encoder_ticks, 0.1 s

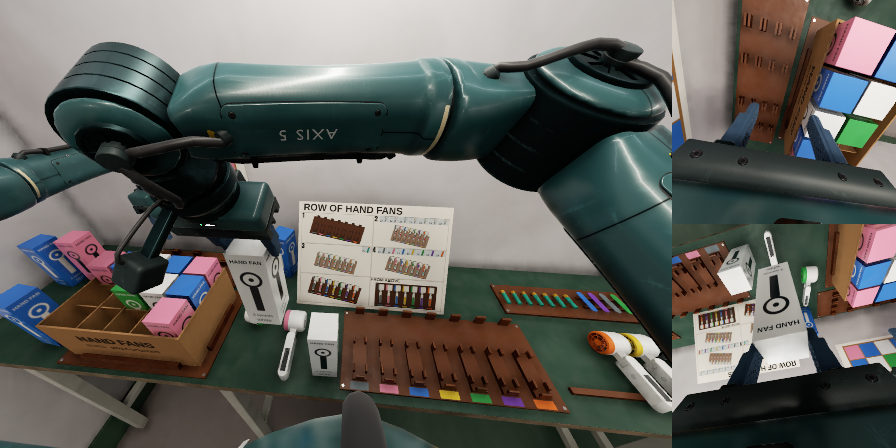R joints 115 -12 -83 91 -89 97 -77, 350 150 359, 41 0 -91, 0 100 0, 55. L joints 101 51 -108 53 101 -87 -89, 557 475 222, 0 0 -100, -100 -1 0, 64. Torso joints 420. Base. Head 5 36. Camera 116 7 577, 81 7 -59, 9 -100 0
3354,1910,1100,3079,1030,3148,1167,55,3197,2628,819,2649,3200,1061,1038,64,420,0,0,2048,2105,2459

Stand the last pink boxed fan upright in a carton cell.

3355,1909,1100,3078,1030,3149,1167,52,3196,2628,819,2649,3200,1061,1038,64,420,0,23,2047,2105,2459
